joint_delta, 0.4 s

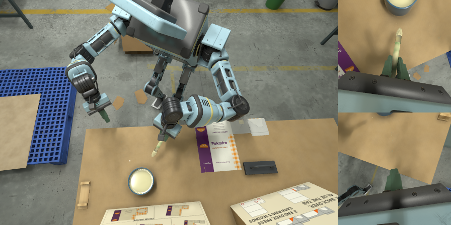R joints 108 26 -54 91 -105 85 -5, 627 -67 859, 26 46 -85, 87 -49 0, 0. L joints 122 42 -67 100 -101 101 46, 588 223 881, 24 -3 -97, -15 -99 0, 14. Torso joints 250. Base. Camera 819 329 1679, -40 -16 -90, -44 90 4

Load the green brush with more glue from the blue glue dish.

R500500500499500500499500 L461589525620548476395486
